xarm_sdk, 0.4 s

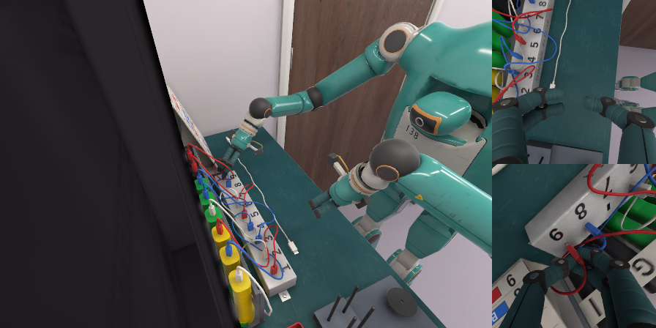R 597 -345 79, 68 10 -72, 44 73 52, 0, tips 0 -4 144, 12 13 147, -12 2 144. L 462 -16 151, 4 -43 -90, -100 0 -4, 24, tips 0 21 129, 12 -20 131, -12 -20 130. Base. Camera 808 253 633, -34 -68 -65, -88 47 -4
right.set_servo_cartesian([597.2, -345.2, 79.0, 144.5, 27.1, 131.0])
right.set_gripper_position(0)
right.move_thumb(0.0, -4.1, 144.4)
right.move_index(11.5, 12.9, 147.2)
right.move_middle(-11.5, 2.0, 143.6)
left.set_servo_cartesian([461.9, -15.6, 150.6, -177.2, -25.3, -91.4])
left.set_gripper_position(161)
left.move_thumb(0.0, 21.2, 129.4)
left.move_index(11.5, -19.8, 130.8)
left.move_middle(-11.5, -20.0, 130.2)
base.move(0.0, 0.0, 0.0)

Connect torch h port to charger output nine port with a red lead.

right.set_servo_cartesian([596.1, -346.4, 73.2, 144.9, 27.1, 131.1])
right.move_thumb(0.0, 20.4, 128.0)
right.move_index(11.5, -12.3, 134.9)
right.move_middle(-11.5, -12.2, 135.9)
left.set_servo_cartesian([462.2, -16.1, 150.5, -177.3, -25.3, -91.4])
left.set_gripper_position(162)
left.move_thumb(0.0, 21.5, 129.4)
left.move_index(11.5, -19.0, 130.7)
left.move_middle(-11.5, -20.1, 130.1)
base.move(-0.2, -0.1, 0.0)
